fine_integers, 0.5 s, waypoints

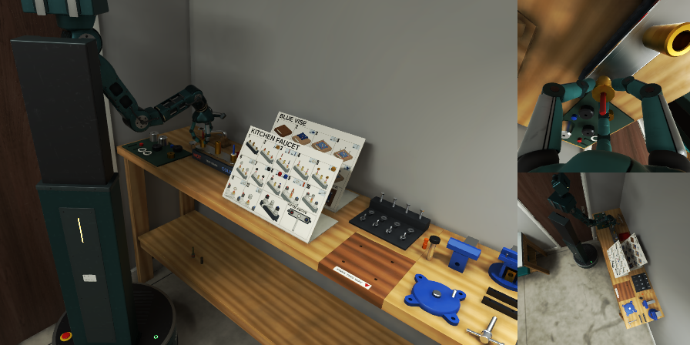R 399 -368 97, 0 1 -100, -86 51 0, 30, tips 0 -23 151, 19 11 151, -21 12 152. Base. Camera -1285 -526 791, 89 -6 -45, -4 -100 5
39897,-36752,9668,-15511,27288,67,2995,0,-2332,15140,1927,1112,15106,-2101,1213,15169,0,0,0

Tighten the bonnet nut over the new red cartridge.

40047,-36732,9742,-21837,22558,69,3518,0,-2547,15152,2188,1206,15080,-2348,1340,15208,2,0,5
